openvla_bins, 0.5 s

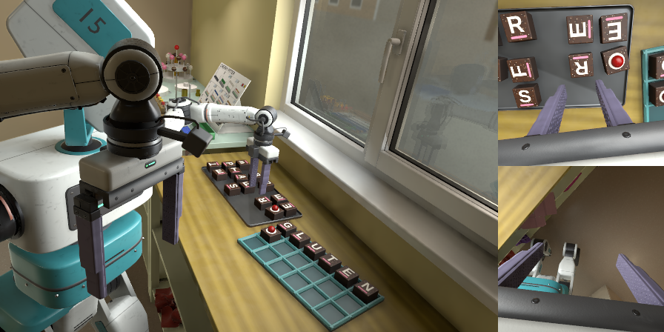R -154 127 538, -10 90 42, -49 32 -81, 128. L 29 74 1367, -10 91 41, 54 40 -74, 51. Base. Camera 726, 10 -90 -42

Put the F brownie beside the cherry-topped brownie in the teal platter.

128 128 128 128 128 128 255 109 103 199 128 134 131 102 128 128 128
